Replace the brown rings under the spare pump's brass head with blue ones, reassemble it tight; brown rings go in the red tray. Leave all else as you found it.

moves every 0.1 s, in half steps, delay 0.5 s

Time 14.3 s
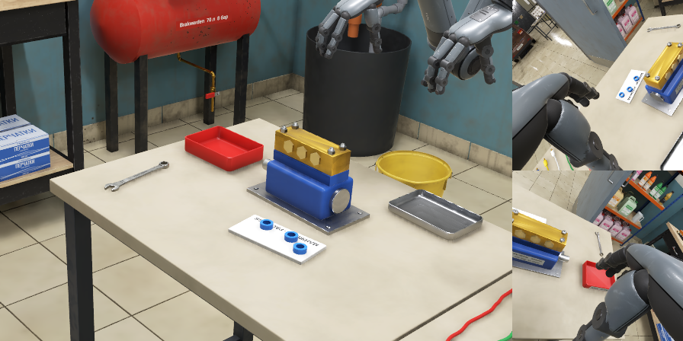C525 R553630687501600500406501465096t517487622i529606624m506607625r482607621e623646737 L590616602500600500594500535096t517513622i529394623m506393625r482393621e667637592

hold
Lm500502500
Lm500519499r501511501
Lm500544486r504542495
Li500501500m500556464r505563468
Lm500543457r504552450
Lm500519468r501525456
Lm500505486r500505478
Lm500502494r500501493
Lm500500495r500500495
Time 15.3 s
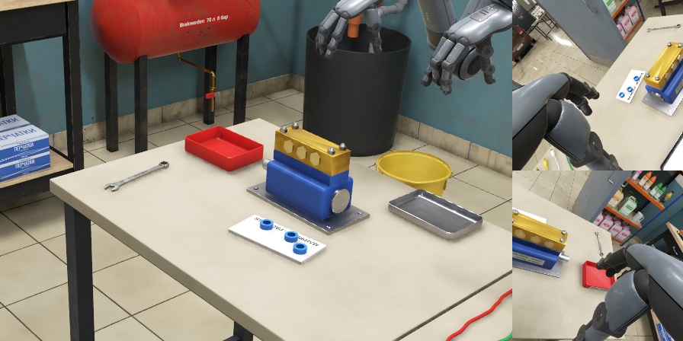C525 R553630687501600500406501465096t517487622i529606624m506607625r482607621e623646737 L590616602500600500594500535086t517513622i529394623m506426618r485421620e667637592

B500500494
B500500479
R499500503 B500500460
L498500504 B500500448
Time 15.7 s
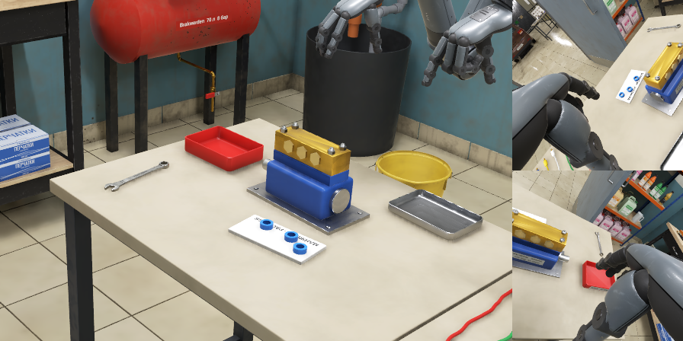C525 R553630687501600500406501465096t517487622i529606624m506607625r482607621e623646737 L590616602500600500594500535071t517513622i529395624m506456579r487460571e667637592

B500500448
B500500460
B500500479
B504500489
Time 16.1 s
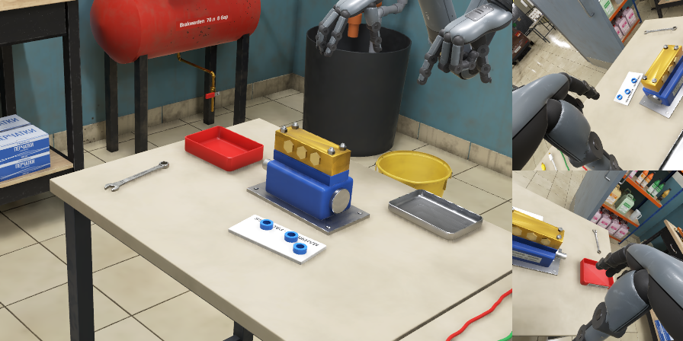C525 R554630691501600500405501468096t517487622i529606623m506607625r482607621e624646738 L587616605500600500595500531071t517513622i529395624m506456575r487460567e665637593

R503498493 L503500493 B512500481
B521499460
R490504503 L489502504 B527499445
R489506509 B528498444
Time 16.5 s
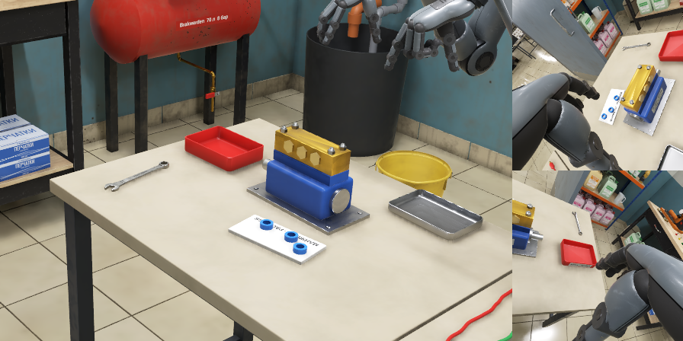C525 R555630710501600500402501482096t517487622i529606623m506607625r482607621e632646746 L576616620500600499598500518071t517513622i529395624m506456575r487460567e651637596

L497500507 B524499455
B516499472
R510494494
R509494492 L509496492
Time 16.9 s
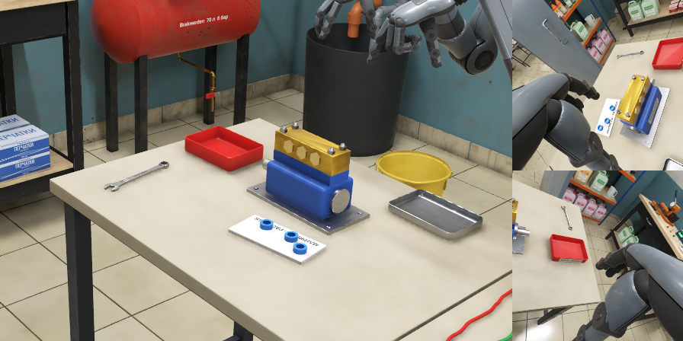C525 R552630718500600500401500490096t517487622i529606623m506607625r482607621e631646748 L566615626499600500600501510071t517513622i529395624m506456575r487460567e641637597

hold
L502500499
hold
L497502502
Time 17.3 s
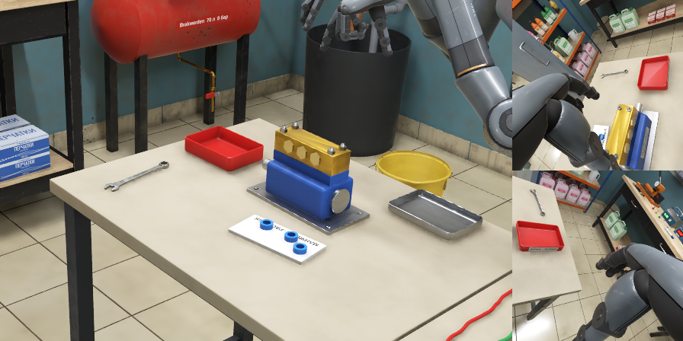C525 R545631733501600499400501502096t517487622i529606623m506607625r482607621e630646753 L548616641500600499600500498071t517513622i529395623m506456575r487460567e618636603

hold
hold
hold
hold
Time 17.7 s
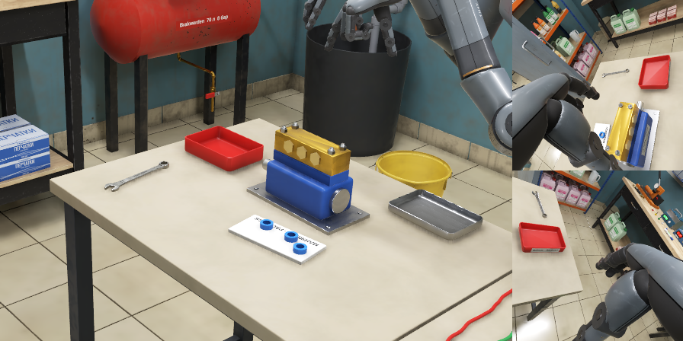C525 R547630732500600500400500501096t517487622i529606623m506607625r482607621e630646753 L550615639500600500600500498071t517513622i529395623m506456575r487460567e618637602

L494526487500506500500t500496501i499509501
L489554470500514500500t500490502i499515502
L484580451500522500500t500489501i499516497
L481596441500526500500t500488501i499513492
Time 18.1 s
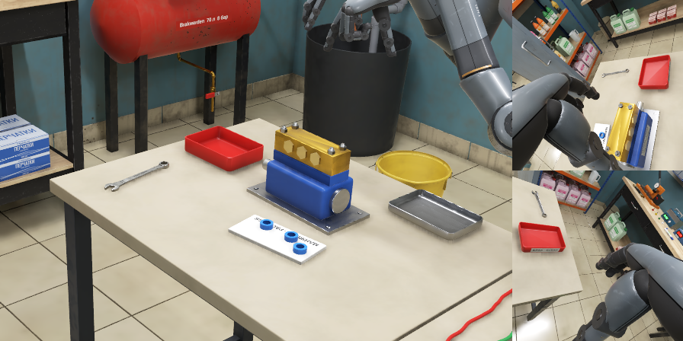C525 R547630732500600500400501501096t517487622i529606623m506607625r482607621e630646753 L550616640500600500600500498071t517513622i529395623m506456575r487460567e618637602

L482590448500524500500t500489496i499512486
L486574457501518502500t500488489i499511488
L490550471501512502500t500488484i499510492
L494530483500508500500t500490487i499510497
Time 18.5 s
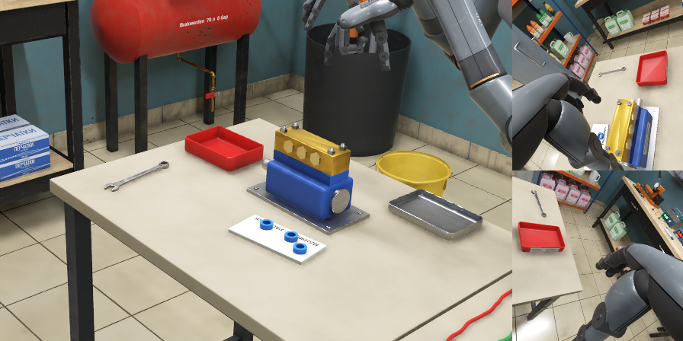C525 R546630732501600500400501501096t517487622i529606623m506607625r482607621e630646753 L548623636500600500600500491059t517506623i528406625m506456575r487460567e625638601

L498514492t500490493i499506499
Lt500489498i500505500
Lt500495500i500504500
Lt500498500
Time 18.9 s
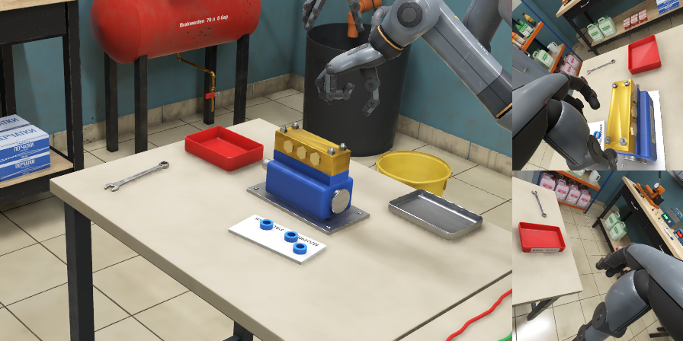C525 R546630732501600500400501501096t517487622i529606623m506607625r482607621e630646753 L545641625500600500597500476034t517490617i527423611m506456575r487460567e640640597

Lt500499500
Lt500498500
L500500500500504500500
L498504501500516500500t500499499i500502499r500500499
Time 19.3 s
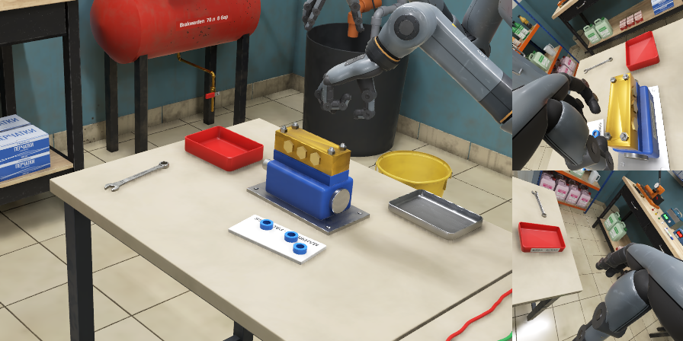C525 R546630732501600500400501501096t517487622i529606623m506607625r482607621e630646753 L544644623500600500596500473018t517478608i526432609m506456575r487460567e642639596

L499510503500528500500t500498500i500499500
L499514503500542500500i500499500
L499518503500554500500
L499518503500558500500
L498520504502558499500
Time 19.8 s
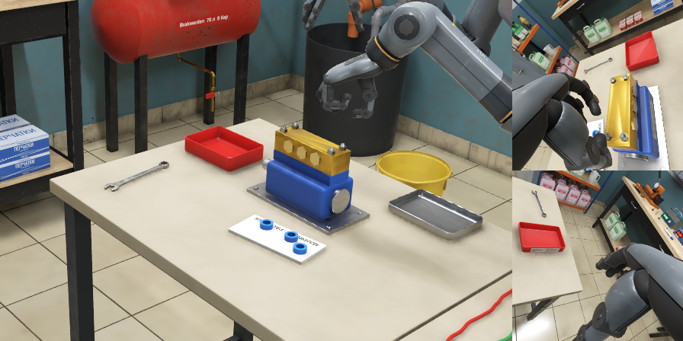C525 R546630732501600500400501501096t517487622i529606623m506607625r482607621e630646753 L544644623500600500596500472014t517475608i526434609m506456575r487460567e642639596

L498518504503558501500
L499518503501558502500e469488491
L499518503500558500500
L498518504500554500500
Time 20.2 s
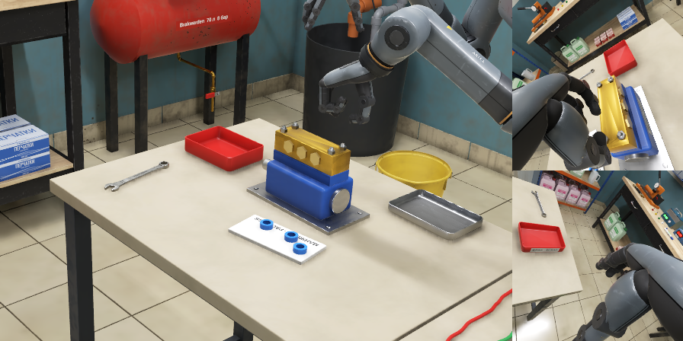C525 R546630732501600500400501501096t517487622i529606623m506607625r482607621e630646753 L544647624500600499583500445013t517474608i526434609m506456575r487460566e641637592

L497520502500546500500
L498520501500536500500
L500522500500520500500
L501520502500508500500
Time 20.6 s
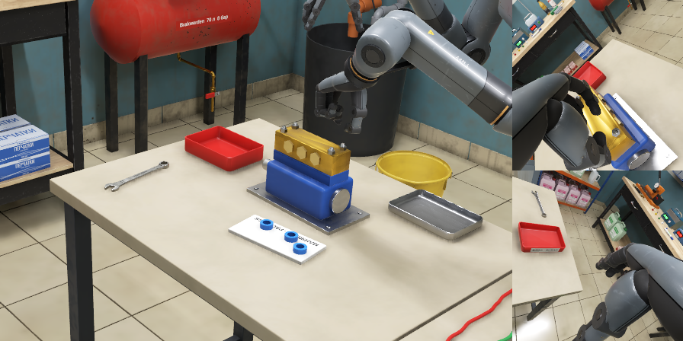C525 R546630732501600500400501501096t517487622i529606623m506607625r482607621e630646753 L543651625500600500552500414013t517474608i526434609m506456575r487460566e636633588

L503512501
L502504499
hold
hold
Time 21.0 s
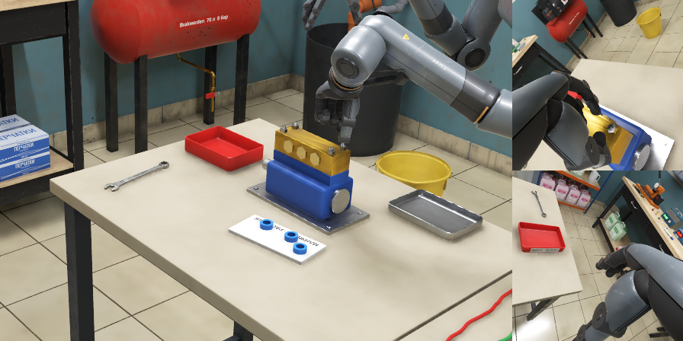C525 R546630732501600500400501501096t517487622i529606623m506607625r482607621e630646753 L543655625500600500519500402013t517474608i526434609m506456575r487460566e628631587

hold
L502504503
L505508504
L504508502
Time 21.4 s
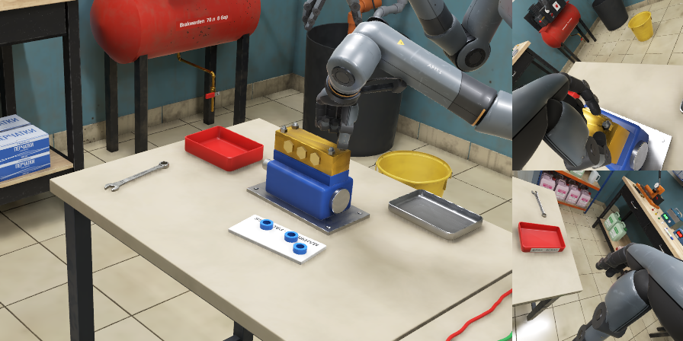C525 R546630732501600500400501501096t517487622i529606623m506607625r482607621e630646753 L543658625500600500515500401013t517474608i526434609m506456575r487460566e628631587

L504508502
L503508501
L500508500
L500510500
L500510500
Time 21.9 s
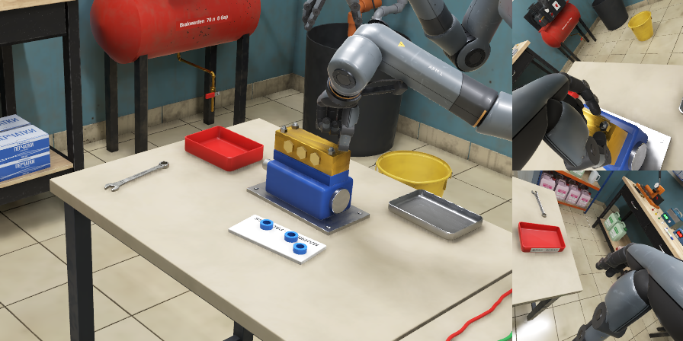C525 R546630732501600500400501501096t517487622i529606623m506607625r482607621e630646753 L544659626500600500515500401013t517474608i526434609m506456575r487460566e629631587

L500508500
L500498500
hold
L500500500
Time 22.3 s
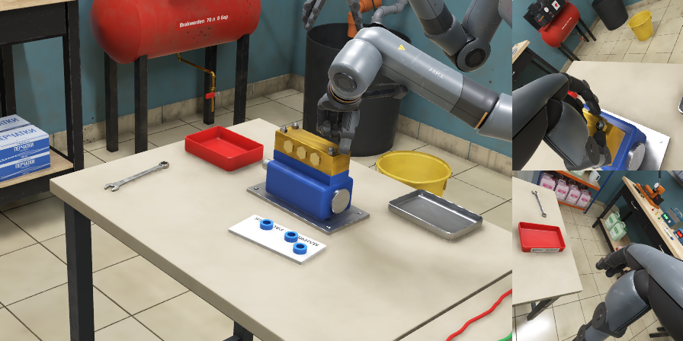C525 R546630732501600500400501501096t517487622i529606623m506607625r482607621e630646753 L544661626500600500515500401013t517474608i526434609m506456575r487460566e630631588

hold
hold
hold
L503500498
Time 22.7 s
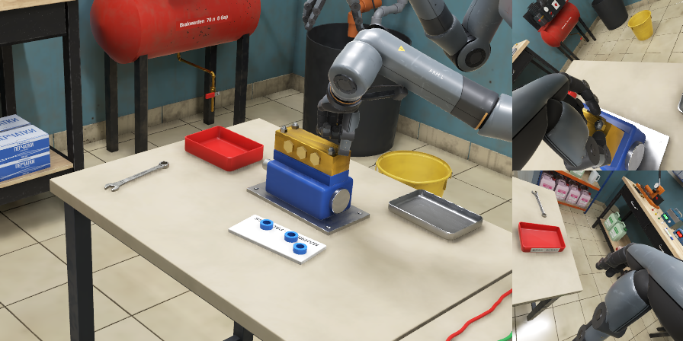C525 R547630732500600500400500501096t517487622i529606623m506607625r482607621e630646753 L544662626500600500515500401012t517474608i526434609m506456575r487460566e630632588

L505498497t500497499i500503499
Lt501491497i499509497m500500497r500499498
L500498500500498500500t502484494i499514493r500500497
Lt502483493i499515492m500500497r500500497
Lt499505502i500497503m500500502r500500502
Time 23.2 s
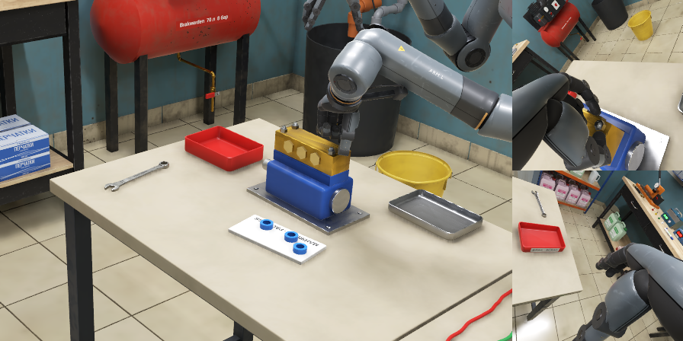C525 R547630732501600500400501501096t517487622i529606623m506607625r482607621e630646753 L544662626500600500515500401012t517474608i526434609m506456575r487460566e630632588

Lt500499499i499504499m500501501r500500501
L498500501500494500500t501492496i499510496m500500499r500499499
L499500498500464500500t503484493i499515492m500500497r500500497
L501500497500434500500t502484493m500500497r500500497
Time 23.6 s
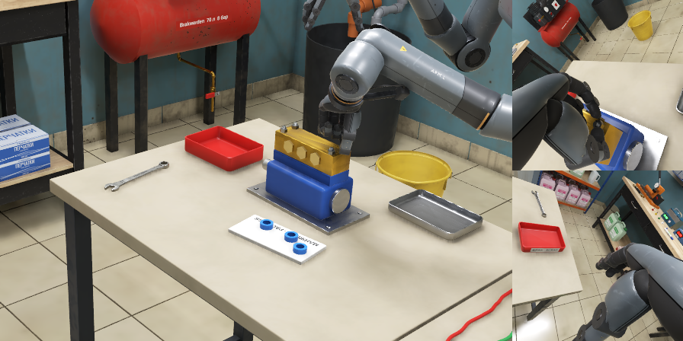C525 R546630732501600500400501501096t517487622i529606623m506607625r482607621e630646753 L545662625500600500516500401002t518467606i525441606m506456572r487460565e630632587

L502500496500420500500t502483492i499516491m500500497r500500497
L501502497500420500500t502483491i499517490m500500497r500500497e559530532
L500502496500418500500t503483491m500500497
L500502496500418500500m500500497r500499497
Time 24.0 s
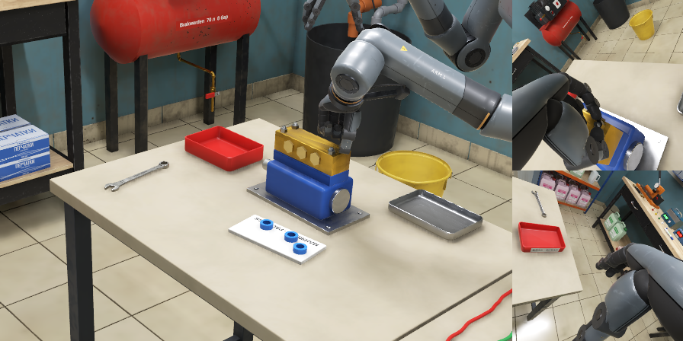C525 R546630732501600500400501501096t517487622i529606623m506607625r482607621e630646753 L545661625500600500518500402002t517468606i525442607m506456573r487460565e631632588

L500502496500418500500e537530557
L501502495500418500500t502486493i499513492m500500498r500500499
L501502495499418498500t500495498i499505498m500500501r500501501
L502502496499424498500t500501500i500499500r500501502
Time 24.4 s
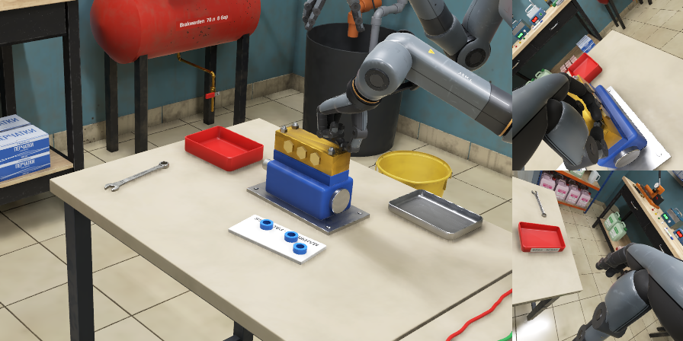C525 R547630732501600500400501501096t517487622i529606623m506607625r482607621e630646753 L545661625500600500566500425001t517467607i525442608m506456569r487459561e643637592

L502502496500450500500t500502500
Lt500503500i500497500
Lt500504500
Lt500504500i501496500
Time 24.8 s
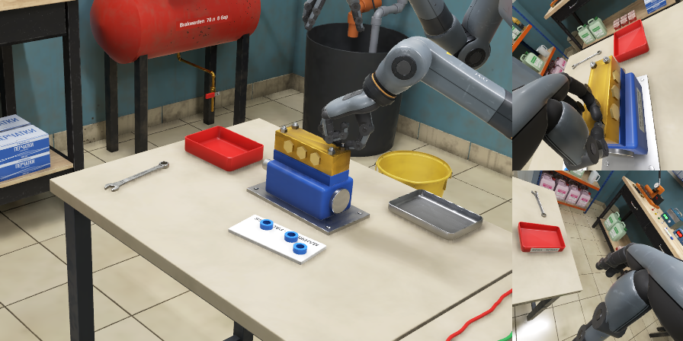C525 R547630732501600500400501501096t517487622i529606623m506607625r482607621e630646753 L545661625500600501597500477001t518466607i525443609m506456566r487459558e651643603

Li501496500m500500504r500500503
Lm500500506r500500505
Lm500500506r500500505
Lm500500504r500500504
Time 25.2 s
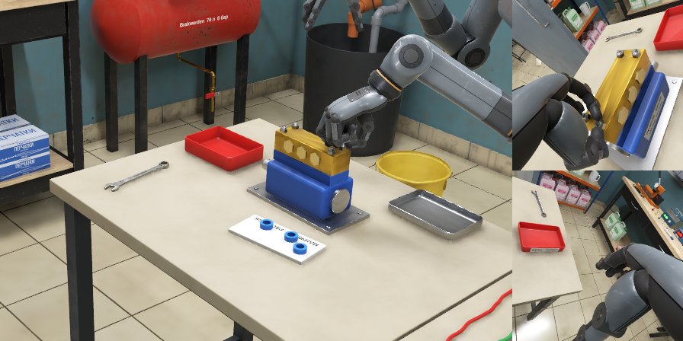C525 R546630732501600500400501501096t517487622i529606623m506607625r482607621e630646753 L545661624500600501599500514003t518468607i525441609m506456567r487460560e652646612

L498500501500512500500
L498500504500532500500
L498500504500558500500m500500501
L499500503500584500500
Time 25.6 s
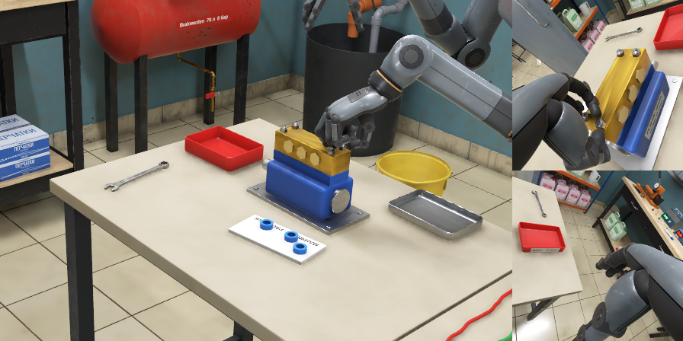C525 R546630732501600500400501501096t517487622i529606623m506607625r482607621e630646753 L546661624500600501599500514008t518471607i525437609m506456570r487460562e652646612

L498500501500598500500e475466424
L498500501501602502500
L498498504503602501500t500496500i500505500
L498498504502602499500e430462454
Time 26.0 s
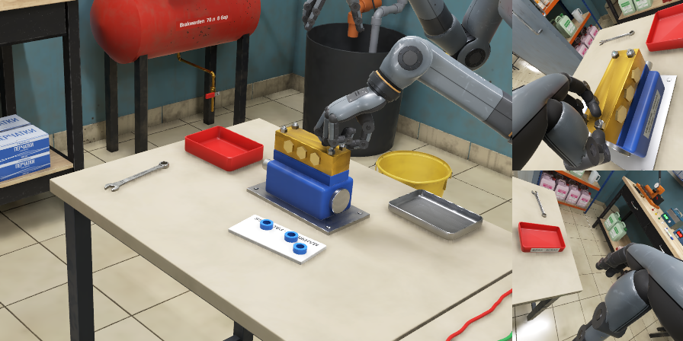C525 R546630732501600500400501501096t517487622i529606623m506607625r482607621e630646753 L545661624500600500600500503009t518472607i525436609m506456574r487460566e652645609

L499498503502602499500i500505500
L499500503502602499500t500498500i500505500
L499498503502578499500t500503500i500505500
L498498501502540499500t500500499i500502498
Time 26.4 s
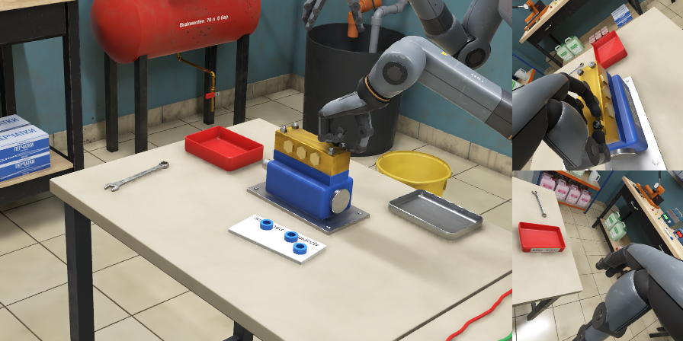C525 R547630732500600500400500501096t517487622i529606623m506607625r482607621e630646753 L545662625500600499585499447009t518472607i525436609m506456575r487460566e647639594

L500500500500490500500t501492496i499508494m500500497r500500498
L501500497500438500500t502484493i499514490r500500497e555526509
L502500496500406500500t503483492i499515490m500500497
L502500496500398500500t504482492i499517489m500500497r500500497
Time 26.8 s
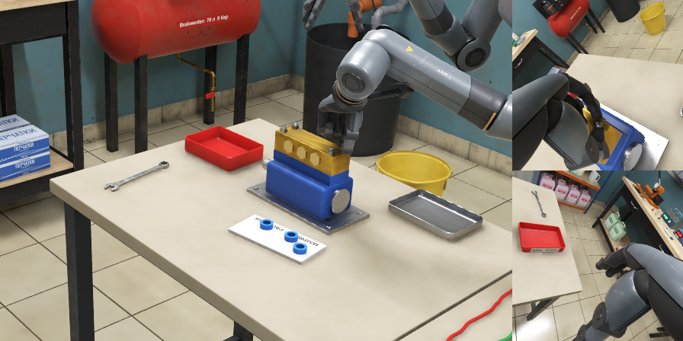C525 R546630732500600500400500501096t517487622i529606623m506607625r482607621e630646753 L545662625500600499516499401003t518468607i525442609m506456575r487460566e631630586

L502502496500398500500m500500497r500500497e577536538
L502502496500398500500t506482491m500500497
L502502496500398500500m500500497r500500497
L503502498500398500500e535540577
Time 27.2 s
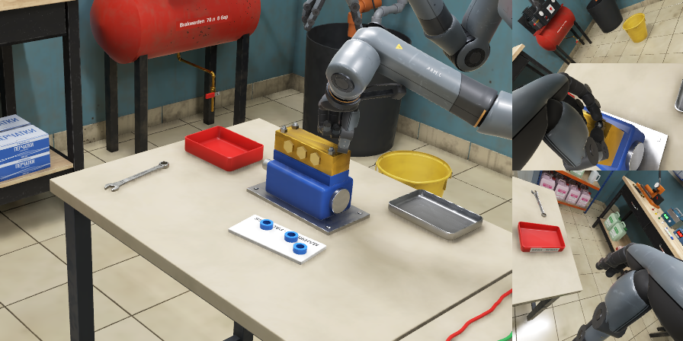C525 R546630732501600500400501501096t517487622i529606623m506607625r482607621e630646753 L544661626500600500520500402002t516468606i525443608m506456573r487460565e631631586

L506502499500400500500t503491496i499509495m500500499r500500499
L506502499500398500500t499500500i500500501m500500502r500500502
L505502501500420500500t500501500i500499500m500500502r500500502
L504502502499460498500t500503500i500498500
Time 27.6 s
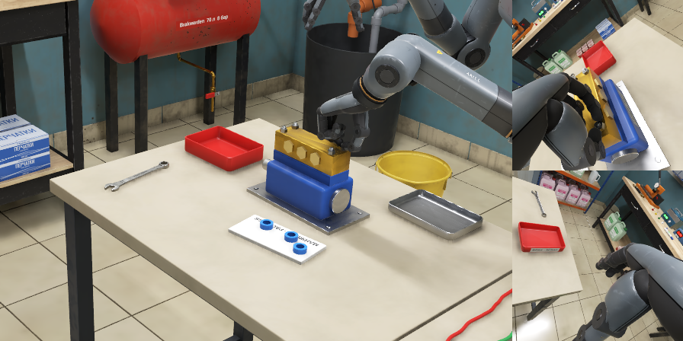C525 R546630732501600500400501501096t517487622i529606623m506607625r482607621e630646753 L545661625500600500581500442000t514467607i525443609m506456569r487460561e647638594

L502504499499510498500t500504500i500497500
L499502498500562500500t500504500i500497500
L497500499500592500500t501503500i500494500m500500502r500500502
L497500502500600500500t502502501m500500504r500500504
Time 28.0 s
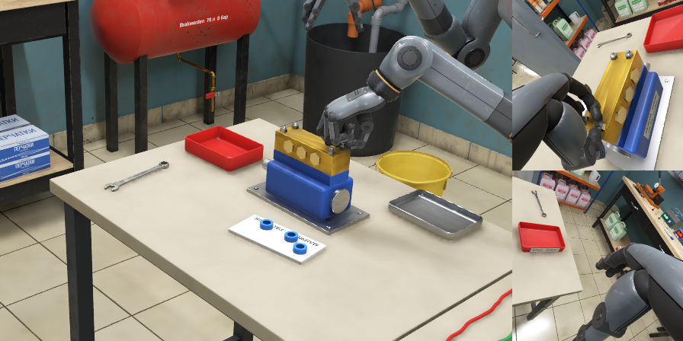C525 R546630732501600500400501501096t517487622i529606623m506607625r482607621e629646753 L545661624500600501600500504000t514466607i525444609m506456567r487460559e651646611

L498498504501602502500t503501501i500497500m500500504r500500504
L498498504503602501500m500500503r500500503
L497498502502602499500t502495500i500505500m500500502r500500502e444460443
L497498502502602499500t501494500
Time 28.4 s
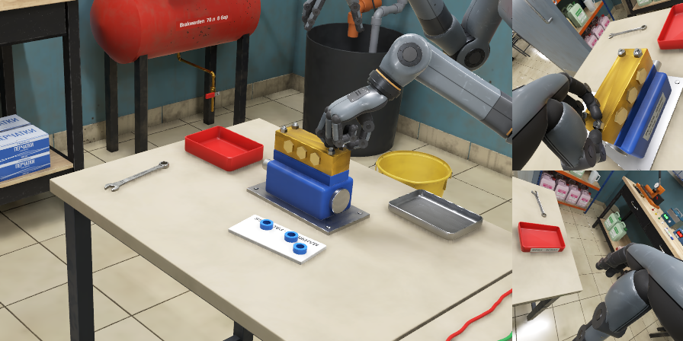C525 R546630732501600500400501501096t517487622i529606623m506607625r482607621e629646753 L545662624500600500599500510005t514469607i525440609m506456569r487460561e652646610

L499498503503602501500i499505500m500500501
L499498503503602501500t500502500i500505500
L499498503502580499500i500501499
L499498503502542499500t501495496i500506496m500500499r500500499
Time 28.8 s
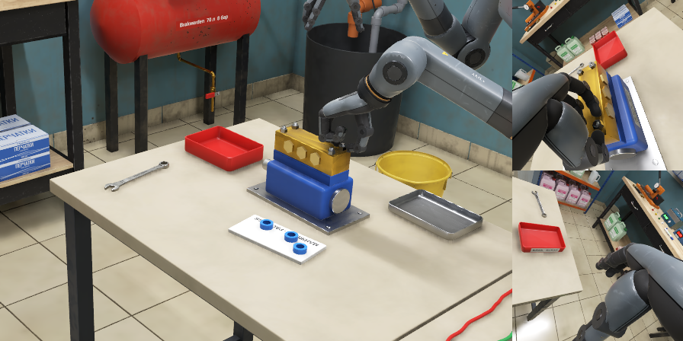C525 R546630732500600500400500501096t517487622i529606623m506607625r482607621e629646753 L545662625500600499580499440009t516471608i526436609m506456573r487460565e647637592

L500500500500490500500t502487493i499512492m500500497r500500497e508508505
L501498497500438500500t503482491i499516490e552526508
L502498496500406500500t502485493i499514491m500500497r500500497
L502500496500398500500t503484492i499515490m500500497r500500497
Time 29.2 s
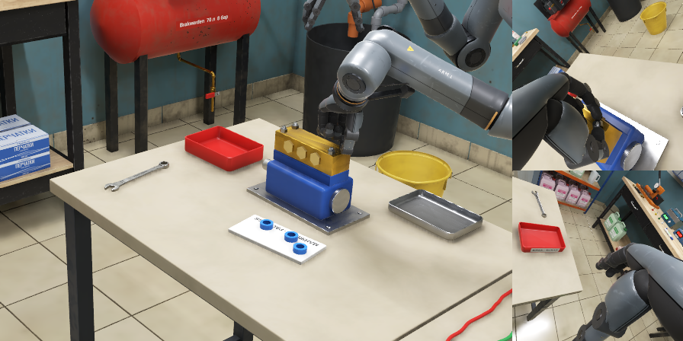C525 R547630732500600500400500501096t517487622i529606623m506607625r482607621e630646753 L545661625500600500517500401002t517468608i525441609m506456575r487460566e631629585

L502500499500400500500m500500497e574534537
L502500499500398500500m500500497r500500497
L503500498500398500500m500500497r500500497
L503500498500398500500e536542574
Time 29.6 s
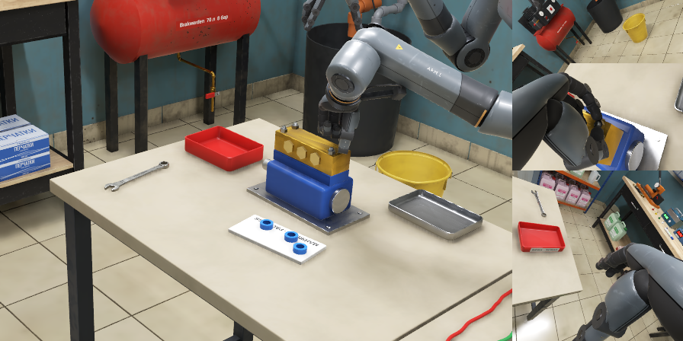C525 R546630732501600500400501501096t517487622i529606623m506607625r482607621e630646753 L544661625500600500520500402002t517467607i525442608m506456572r487460564e631630585

L504500500500398500500t502492496i499509495m500500499r500500499
L504500500500400500500t499500500i500501500m500500502r500500502
L504498500500422500500t500501500i500499500m500500502
L503500501498460501500t500502500i500498500
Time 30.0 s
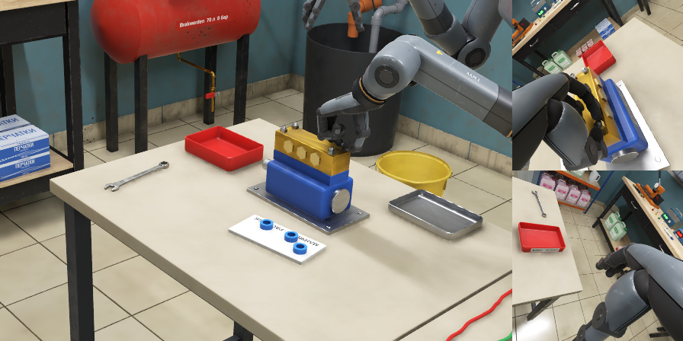C525 R546630732501600500400501501096t517487622i529606623m506607625r482607621e630646753 L545661625500600500582500442001t516467607i525442609m506456569r487460561e647637592

L501502502499488498500t500503500i500497500
Lt500504500i500497500
L500498500500500500500i500497500
Li500497500m500500502r500500502
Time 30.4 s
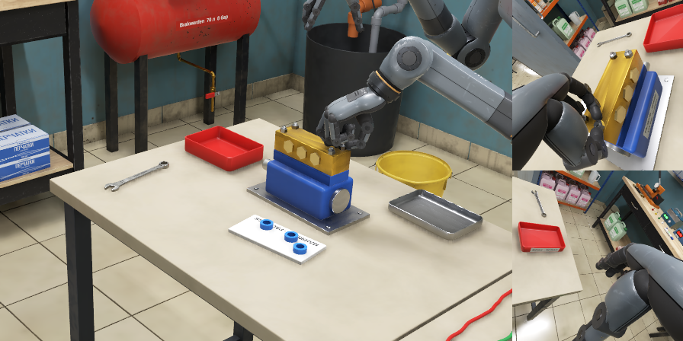C525 R546630732501600500400501501096t517487622i529606623m506607625r482607621e630646753 L545661624500600501599500513001t516467607i525442609m506456567r487460559e651645609

Lt501500500m500500504r500500504
L500500500m500500505r500500504
L500500500500506500500r500500504
L497500499500542500500m500500502
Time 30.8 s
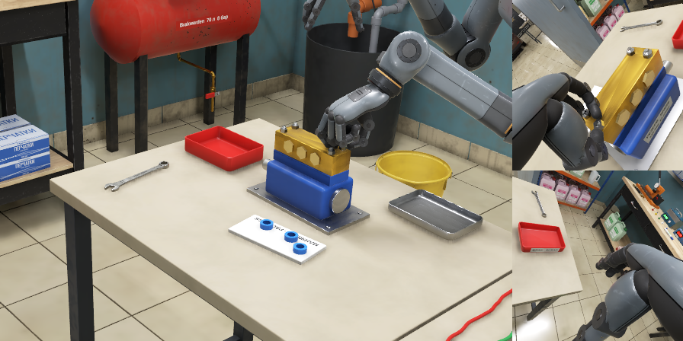C525 R546630732501600500400501501096t517487622i529606623m506607625r482607621e630646753 L546661624500600500595500531006t516470607i525439609m506456569r487460561e650647613

L496500500500580500500t500500501m500500501
L498500501500598500500
L498500501500602500500
L498500501503602501500
